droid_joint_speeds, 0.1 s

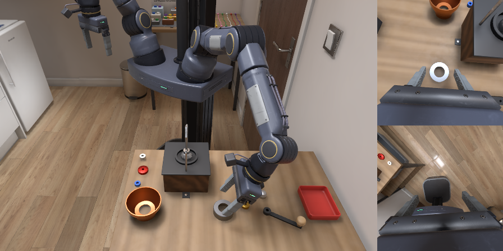R joints -4 17 33 106 -26 73 47, 367 -87 1129, 0 0 -100, 0 -100 0, 110. L joints 46 57 -12 50 27 69 63, 490 577 880, 29 -39 -88, -80 -60 0, 71. Torso joints 584. Base. Camera 924 778 1500, -63 -49 -61, -61 79 0

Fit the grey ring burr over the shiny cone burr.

[0.00, 0.00, 0.00, 0.00, 0.00, 0.00, 0.00, 0.00, 0.00, 0.00, 0.00, 0.00, 0.00, 0.00, 0.00, 0.35, 0.000, 0.000, 0.000, 0.00]
